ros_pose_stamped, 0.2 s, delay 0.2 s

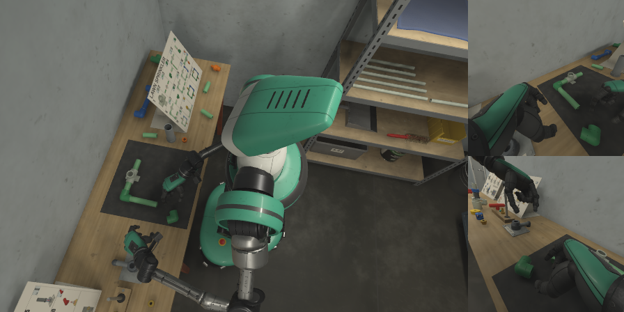R 329 93 65, -5 50 -86, 87 45 20, 30, tips 15 15 124, 15 78 126, 6 44 74, -10 40 66, -21 39 60. L 387 253 150, -5 -50 -86, -97 24 -8, 30, tips 15 -16 124, 15 -78 125, 6 -43 74, -10 -40 66, -22 -39 59. Base. Camera 80 409 1305, 2 -43 -90, -98 -17 7
right_pose: {position: {x: 0.3288, y: 0.0933, z: 0.0649}, orientation: {x: -0.483, y: -0.836, z: -0.210, w: 0.154}}
right_gripper: {position: 0.0302}
right_thumb: {thumb_x: 0.0153, thumb_y: 0.0155, thumb_z: 0.1242}
right_index: {index_x: 0.0152, index_y: 0.0778, index_z: 0.1257}
right_middle: {middle_x: 0.0061, middle_y: 0.0436, middle_z: 0.0739}
right_ring: {ring_x: -0.0099, ring_y: 0.0402, ring_z: 0.0660}
right_little: {little_x: -0.0212, little_y: 0.0394, little_z: 0.0596}
left_pose: {position: {x: 0.3868, y: 0.2528, z: 0.1497}, orientation: {x: 0.585, y: -0.768, z: 0.191, w: 0.178}}
left_gripper: {position: 0.0296}
left_thumb: {thumb_x: 0.0145, thumb_y: -0.0160, thumb_z: 0.1242}
left_index: {index_x: 0.0148, index_y: -0.0778, index_z: 0.1252}
left_middle: {middle_x: 0.0063, middle_y: -0.0434, middle_z: 0.0739}
left_ring: {ring_x: -0.0099, ring_y: -0.0402, ring_z: 0.0658}
left_little: {little_x: -0.0217, little_y: -0.0386, little_z: 0.0595}
base: {forward: 0.0000, left: 0.0000, turn_left: 0.000}

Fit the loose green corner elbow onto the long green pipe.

right_pose: {position: {x: 0.3284, y: 0.0959, z: 0.0613}, orientation: {x: -0.484, y: -0.835, z: -0.211, w: 0.154}}
right_gripper: {position: 0.0304}
right_thumb: {thumb_x: 0.0154, thumb_y: 0.0153, thumb_z: 0.1242}
right_index: {index_x: 0.0152, index_y: 0.0780, index_z: 0.1257}
right_middle: {middle_x: 0.0065, middle_y: 0.0431, middle_z: 0.0738}
right_ring: {ring_x: -0.0099, ring_y: 0.0401, ring_z: 0.0660}
right_little: {little_x: -0.0209, little_y: 0.0395, little_z: 0.0597}
left_pose: {position: {x: 0.3868, y: 0.2528, z: 0.1485}, orientation: {x: 0.585, y: -0.768, z: 0.191, w: 0.178}}
left_gripper: {position: 0.0299}
left_thumb: {thumb_x: 0.0146, thumb_y: -0.0158, thumb_z: 0.1242}
left_index: {index_x: 0.0148, index_y: -0.0779, index_z: 0.1252}
left_middle: {middle_x: 0.0063, middle_y: -0.0443, middle_z: 0.0732}
left_ring: {ring_x: -0.0099, ring_y: -0.0401, ring_z: 0.0652}
left_little: {little_x: -0.0215, little_y: -0.0386, little_z: 0.0595}
base: {forward: 0.0000, left: 0.0001, turn_left: 0.000}
